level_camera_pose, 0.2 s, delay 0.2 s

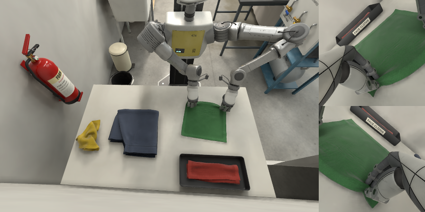R 190 901 514, 0 100 -2, -8 -2 -100, 6, tips 16 37 134, 25 60 135, 7 59 135, -11 58 132. L 386 900 480, -1 100 -3, 28 3 96, 2, tips 17 -39 135, 25 -58 136, 7 -56 136, -12 -59 131. Base. Camera 919, -4 87 49, 100 4 0
R548725379500600498492498400006t500500500i500500500m500500500r500500500 L597725370499600497528503596002t500500500i500500500m500500500r500500500 B500500500

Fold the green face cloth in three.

R548726378500600497492497400000t501504500i500493500m500492500r500493500 L596726370499600497528503596001t502478492i498513495m499509496r500508500
